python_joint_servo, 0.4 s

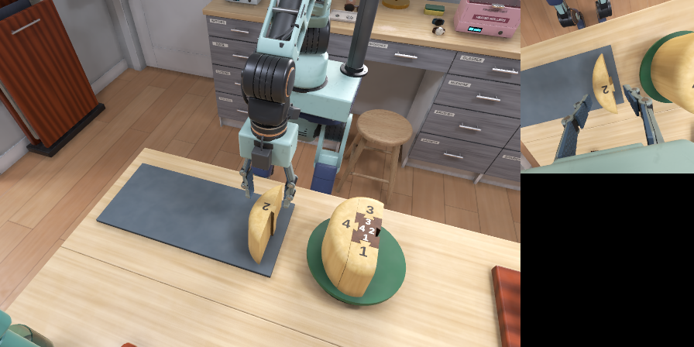R joints -19 26 -14 99 8 57 -2, 519 68 166, 0 1 -100, -6 100 1, 72. Torso joints 384. Base. Camera 933 223 715, -62 -26 -74, -38 92 0
arm.servo_j([-0.326, 0.446, -0.247, 1.719, 0.135, 0.991, -0.029])
arm.gripper.move(0.072)
torso.move(0.384)
base.move(0.000, 0.000, 0.000)

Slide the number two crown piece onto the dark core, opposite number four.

arm.servo_j([-0.309, 0.470, -0.245, 1.746, 0.139, 0.942, -0.050])
